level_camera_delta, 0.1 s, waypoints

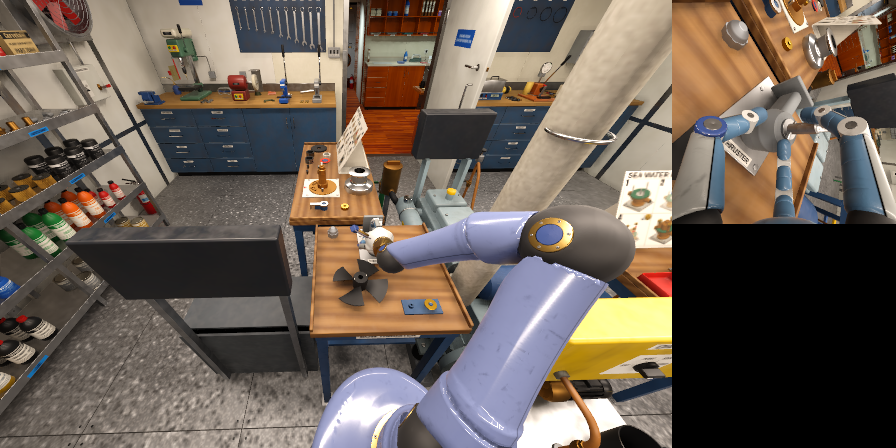R 130 558 588, -2 50 86, 86 -43 27, 44, tips 0 -30 146, 26 15 147, -26 15 146. Base. Camera 683, 0 66 76, 100 0 0

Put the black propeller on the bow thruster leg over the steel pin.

R500499502501500501501t500500500i500500500m500500500 B500500500
